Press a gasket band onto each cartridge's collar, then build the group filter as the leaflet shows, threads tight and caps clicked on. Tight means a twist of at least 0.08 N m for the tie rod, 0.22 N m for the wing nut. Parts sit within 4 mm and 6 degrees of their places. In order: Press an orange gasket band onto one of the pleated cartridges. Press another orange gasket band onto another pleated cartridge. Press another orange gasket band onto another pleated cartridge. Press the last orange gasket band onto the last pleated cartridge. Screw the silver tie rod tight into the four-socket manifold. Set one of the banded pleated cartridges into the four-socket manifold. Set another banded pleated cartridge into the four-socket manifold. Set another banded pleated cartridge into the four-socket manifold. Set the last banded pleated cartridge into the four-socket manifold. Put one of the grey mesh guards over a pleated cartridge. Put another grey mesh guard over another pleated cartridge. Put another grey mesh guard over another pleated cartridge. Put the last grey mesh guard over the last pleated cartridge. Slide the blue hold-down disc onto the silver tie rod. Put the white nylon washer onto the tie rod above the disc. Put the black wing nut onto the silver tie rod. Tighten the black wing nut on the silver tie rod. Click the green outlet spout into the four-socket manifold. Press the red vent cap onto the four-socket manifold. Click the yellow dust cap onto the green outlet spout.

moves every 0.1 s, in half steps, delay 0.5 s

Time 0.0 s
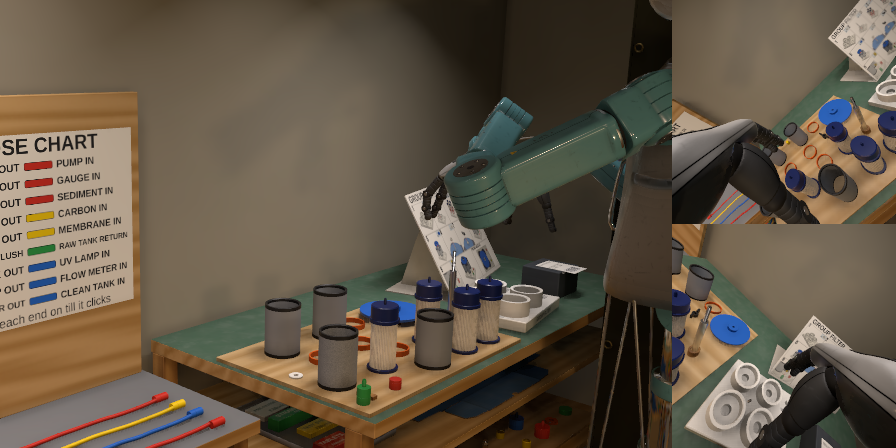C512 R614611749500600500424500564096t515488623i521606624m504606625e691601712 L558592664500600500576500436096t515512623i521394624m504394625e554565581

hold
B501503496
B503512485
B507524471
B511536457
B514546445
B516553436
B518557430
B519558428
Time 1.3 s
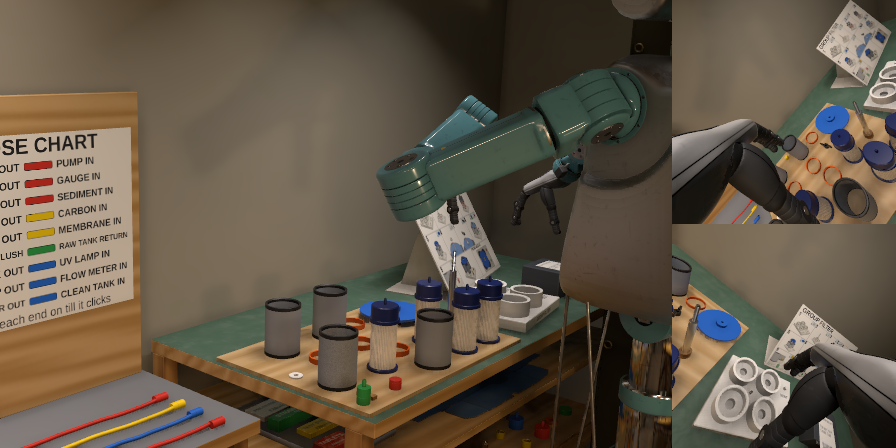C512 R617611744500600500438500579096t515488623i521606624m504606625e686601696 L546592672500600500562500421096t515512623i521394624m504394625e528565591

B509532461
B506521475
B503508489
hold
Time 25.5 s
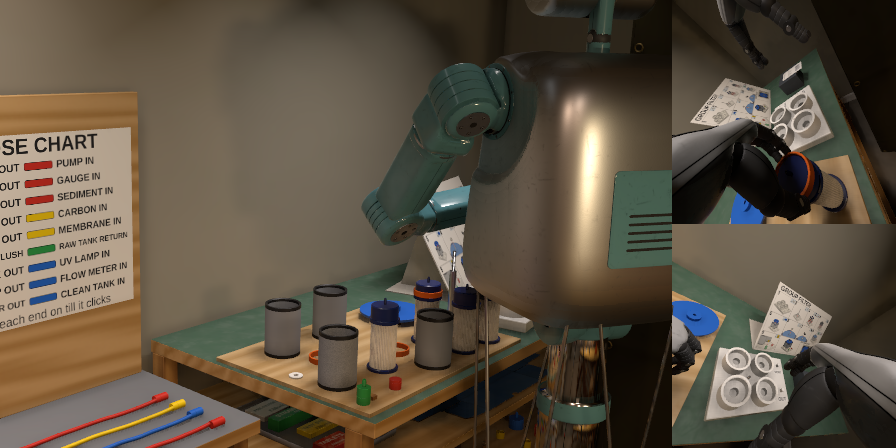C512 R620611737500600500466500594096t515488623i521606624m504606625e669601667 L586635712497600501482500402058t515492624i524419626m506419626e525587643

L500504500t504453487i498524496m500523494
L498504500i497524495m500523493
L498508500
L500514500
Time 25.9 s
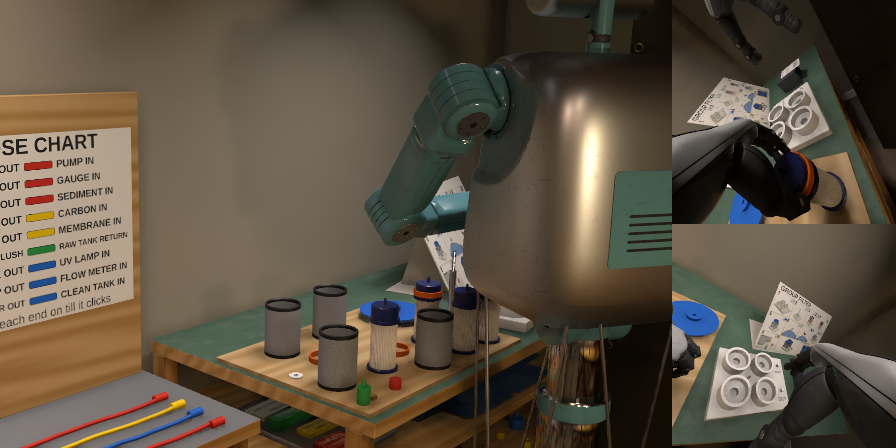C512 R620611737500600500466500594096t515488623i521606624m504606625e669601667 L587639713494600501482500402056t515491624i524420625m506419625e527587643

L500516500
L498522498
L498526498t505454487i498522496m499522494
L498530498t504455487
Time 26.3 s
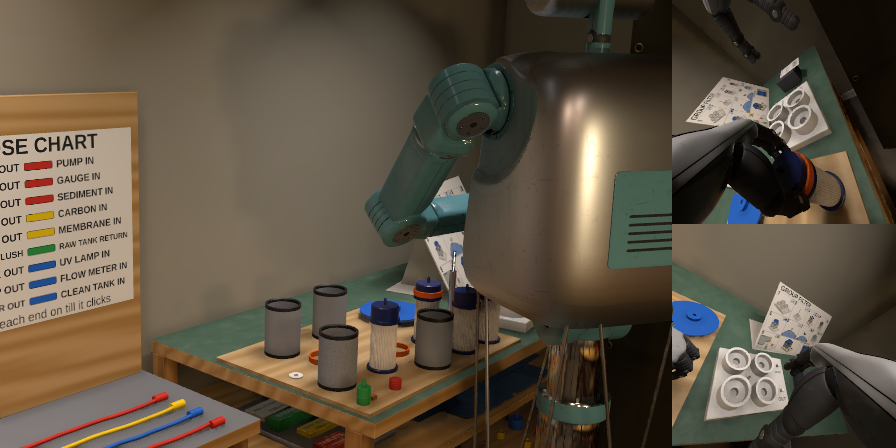C512 R620611737500600500466500594096t515488623i521606624m504606625e669601667 L587640712495600501482500402055t515490624i524420625m506420625e527588643

L498530498
L495532497
L495532497t504456488i498520496m501520494
hold
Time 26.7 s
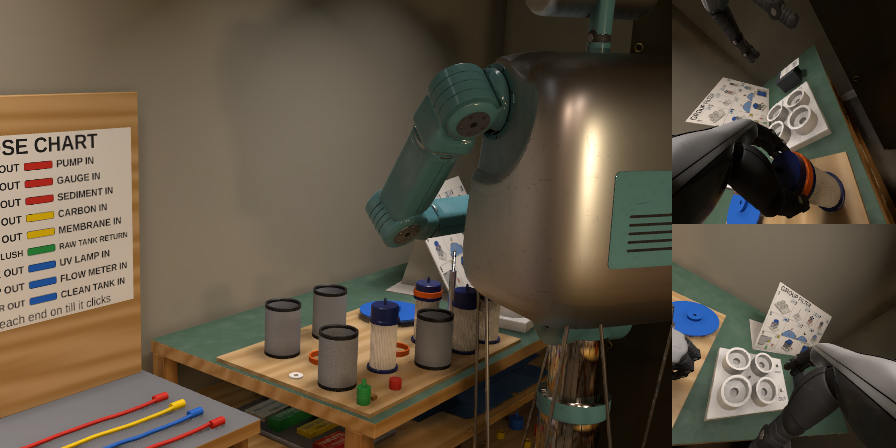C512 R620611737500600500466500594096t515488623i521606624m504606625e669601667 L587640713495600502482501402055t515490624i524421625m506420625e527588643

hold
L495514495
L497502495t503465494i499514498m500514497
L497500497t501488499i499505499m500505499
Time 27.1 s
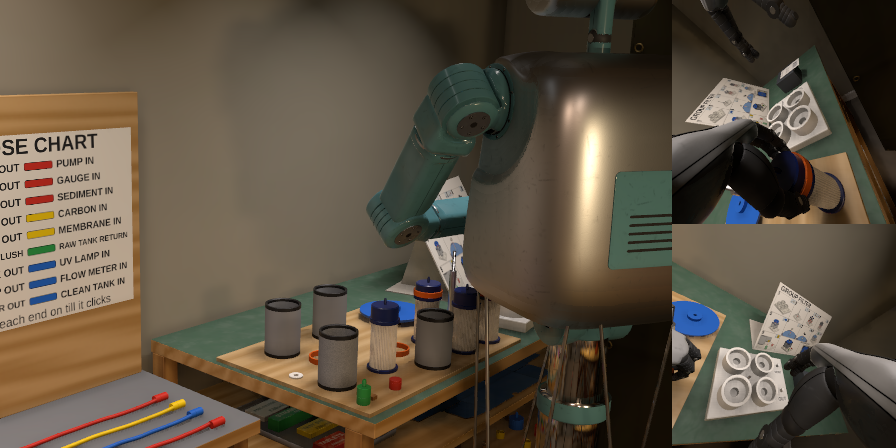C512 R620611737500600500466500594096t515488623i521606624m504606625e669601667 L587641713495600503482502402054t514491624i524422625m505421625e527588642

L497500497t500501500i499500500m500501500
Lt499502500i499500500m500500499
L500500498500500500500t500502500i500499500m500499500
L500500500t500501500i500498500m500498500
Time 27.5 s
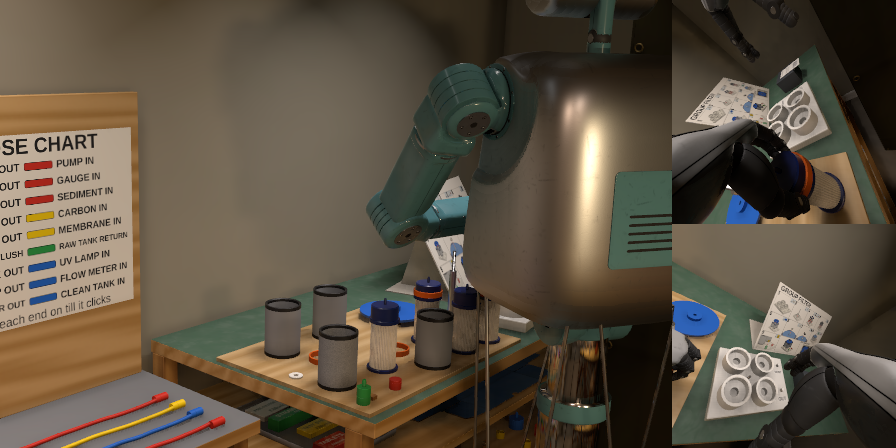C512 R621611737500600500466500594096t515488623i521606624m504606625e669601667 L587641713495600502482501402054t515491624i524422625m506421625e527588642

Lt500504499i500494500m500494500
Lt500506499i500489500m500489500
Lt500503500m500492500
Lt500500501m500495501
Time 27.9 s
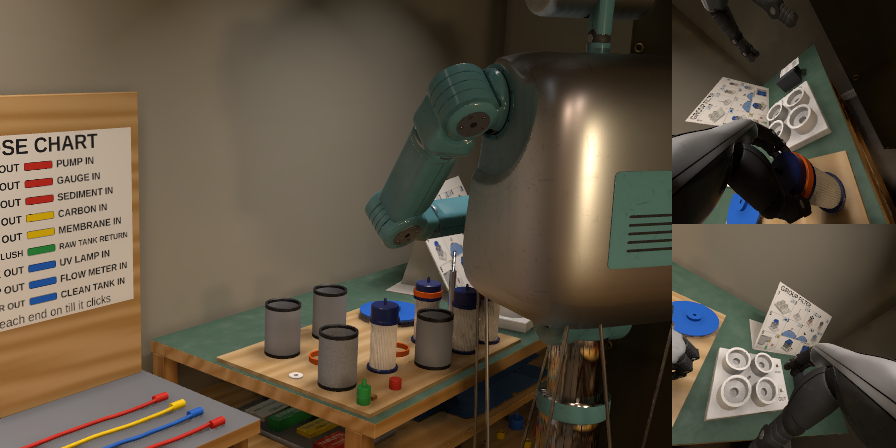C512 R620611737500600500466500594096t515488623i521606624m504606625e669601667 L587641712495600502482501402059t515495624i524421625m506420624e527588642

L500496502
L500476500
L498452498500504500500t501499500
L485434495500516500500e460472513
L469428488498530500500t500501500i500498501m500498500
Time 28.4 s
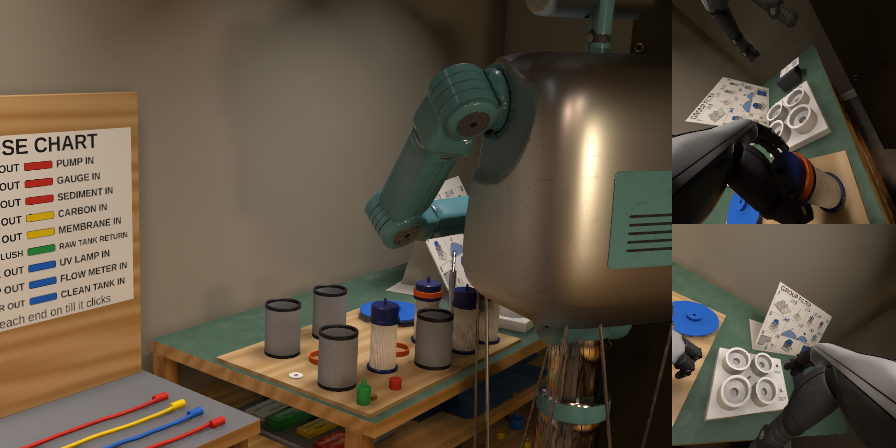C512 R620611737500600500466500594096t515488623i521606624m504606625e669601667 L587641712495600502482501402074t515500623i524411625m506411625e527588642

L441446474498538498500
L420470462498542498500i500499500
L405490457498544498500
L400496456498544498500
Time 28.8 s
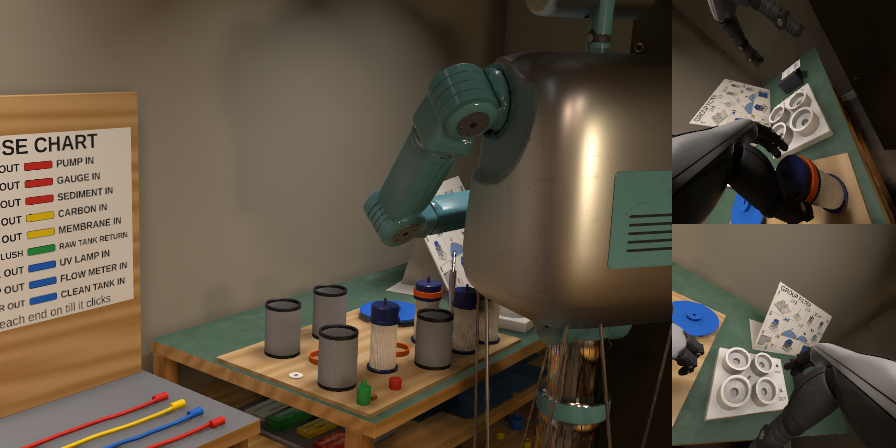C512 R620611737500600500466500594096t515488623i521606624m504606625e669601667 L586636712495600502481501402074t515498624i524409625m506409626e526587643

L400500454498544498500
L400502454496544499500
L398502455496546499500
L398506457497544497500
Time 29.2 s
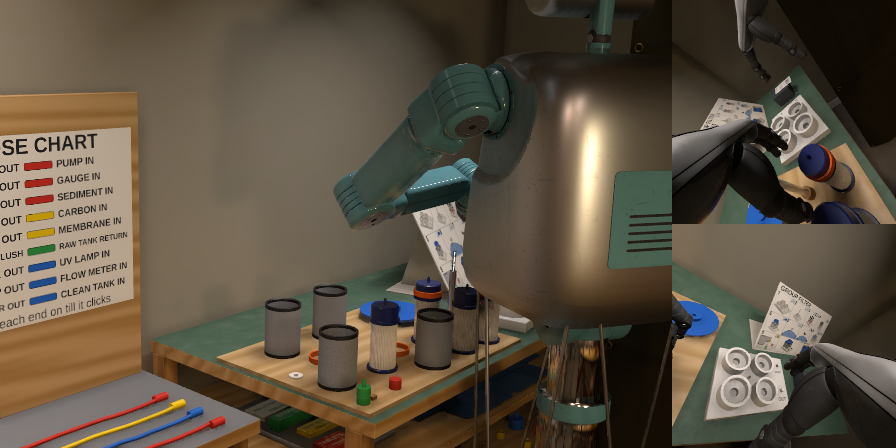C512 R621611737500600500466500594096t515488623i521606624m504606625e669601667 L578625709495600502461500408077t515499624i524407626m506408626e509580640

L407522461497542497500
L423542468498540498500
L450570478498542498500
L473594490498544498500
